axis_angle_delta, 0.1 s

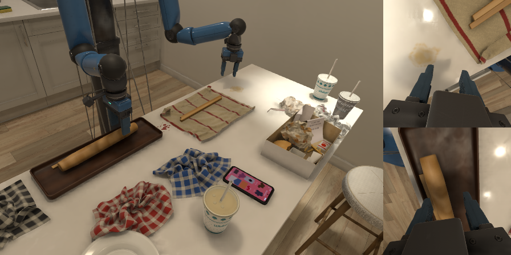R 439 -288 1001, 0 1 -100, 100 -1 0, 58. L 446 345 1012, 1 -1 -100, -71 -70 0, 50. Base. Camera 1043 -650 1560, -49 61 -63, 73 67 9

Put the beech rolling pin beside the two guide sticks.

right position: -0.8 -4.2 0.0; rotation: -1.00 0.00 -0.03 0.4
base: 0.0 0.0 0.0
